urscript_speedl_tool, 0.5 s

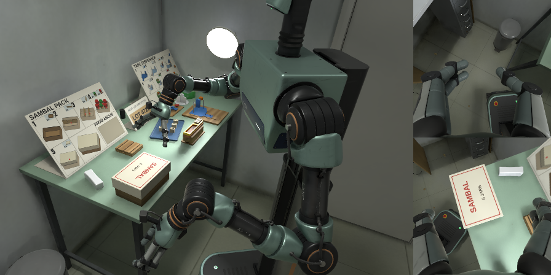R -193 636 988, -39 82 -42, -74 0 68, 126, tips 0 -92 135, 12 90 136, -12 91 136. L -125 659 474, -57 82 -2, -2 1 100, 50, tips 0 34 145, 12 -32 146, -12 -33 147. Base. Camera 847, 3 54 84, 100 -6 0

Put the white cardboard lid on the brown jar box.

halt
